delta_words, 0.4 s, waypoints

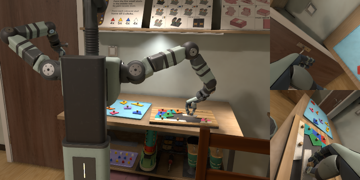R 347 516 1373, -2 100 -1, -73 -1 69, 8, tips 13 27 104, 20 48 105, 5 46 105, -9 34 54. L -478 247 1571, 0 100 0, -7 0 -100, 81, tips 13 10 103, 18 -89 104, 3 -89 105, -11 -90 102. Base. Camera 1364, 0 26 96, 100 -2 0

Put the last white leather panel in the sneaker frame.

R right 22 down 23 near 11 ccw 1 close 3t500501500i499499500m500499500r500500501 L away 1 B500500500
